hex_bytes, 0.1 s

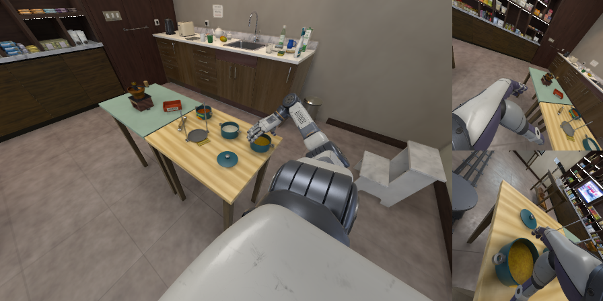R 194 533 612, -13 98 13, -90 -7 -43, 96, tips 15 -31 111, 21 122 113, 4 123 114, -13 123 111, -29 120 90. L -494 167 192, 46 50 74, 86 -4 -51, 96, tips 15 12 123, 21 -106 124, 4 -106 125, -13 -107 122, -28 -104 102. Base. Head -52 45. Camera 594, 0 71 70, 100 0 0

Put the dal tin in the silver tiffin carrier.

80C7F984380080080000080181B8178007E48168007DE81B8007EC8108057F280F800800800800800800000800800800800800800800800800800800800800800800800800800800800
